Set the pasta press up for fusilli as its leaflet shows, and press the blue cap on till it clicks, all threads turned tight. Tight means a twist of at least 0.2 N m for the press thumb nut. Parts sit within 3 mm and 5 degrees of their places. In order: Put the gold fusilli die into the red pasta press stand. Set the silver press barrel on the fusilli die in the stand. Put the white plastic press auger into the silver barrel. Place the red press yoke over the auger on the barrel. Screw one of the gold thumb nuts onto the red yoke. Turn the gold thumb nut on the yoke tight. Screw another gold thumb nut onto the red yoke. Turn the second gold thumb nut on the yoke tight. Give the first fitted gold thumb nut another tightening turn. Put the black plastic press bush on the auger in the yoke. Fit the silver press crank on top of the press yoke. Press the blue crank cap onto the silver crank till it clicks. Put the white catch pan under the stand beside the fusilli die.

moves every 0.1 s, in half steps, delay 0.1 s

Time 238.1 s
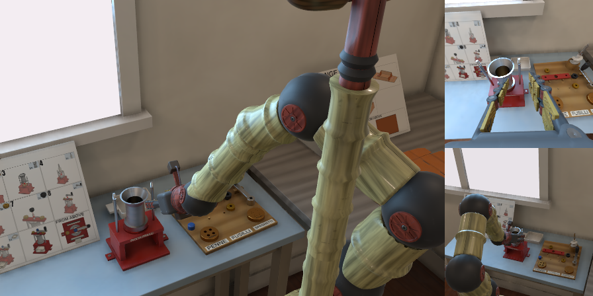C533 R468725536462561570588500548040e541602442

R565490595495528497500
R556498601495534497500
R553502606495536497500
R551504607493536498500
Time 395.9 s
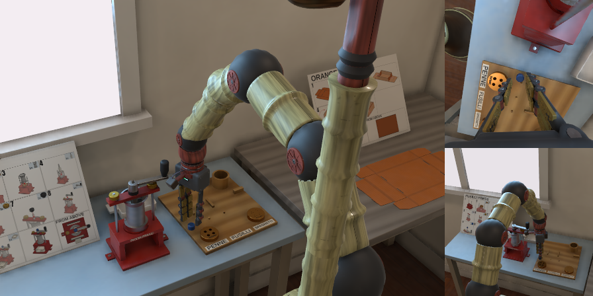C533 R483762559500600500420500560032e520616496

hold
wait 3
R498496499
hold
hold
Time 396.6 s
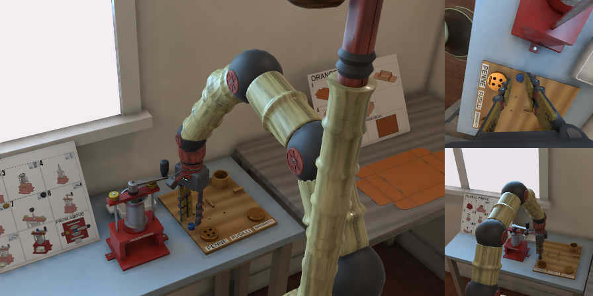C533 R482762559500600500420500560032e520616496

hold
R500502498
R498510499
R498520500
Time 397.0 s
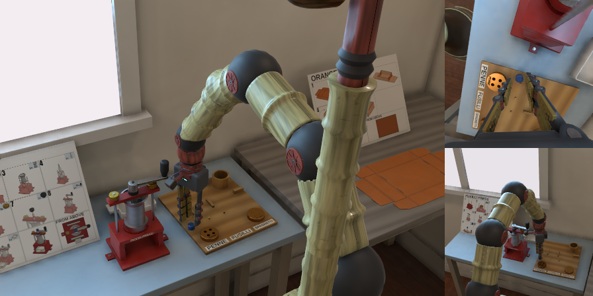C533 R482763559500600500420500560032e519617496

R498524500
R500520500
R500510498
R501502498
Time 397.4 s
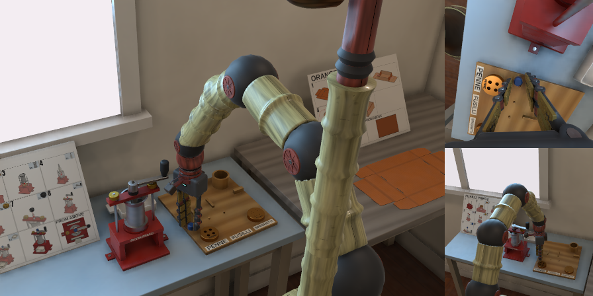C533 R482767560500600500420500560032e518621498

hold
hold
R501498498500502500468
hold
hold
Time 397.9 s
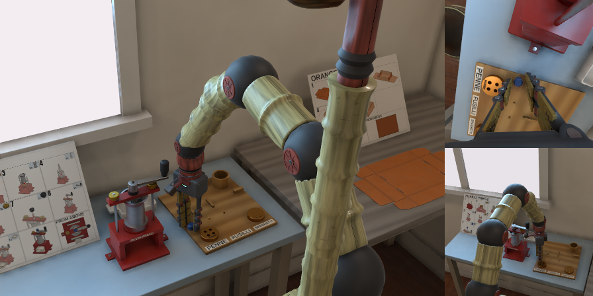C533 R482768559500600500421500561032e518621498

hold
hold
hold
hold
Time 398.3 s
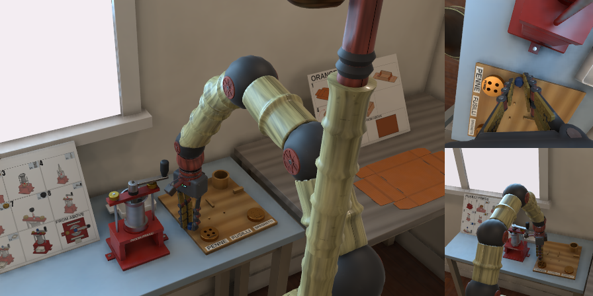C533 R482768559500600500421500561021e518621498

hold
hold
hold
R501488498
R503476497
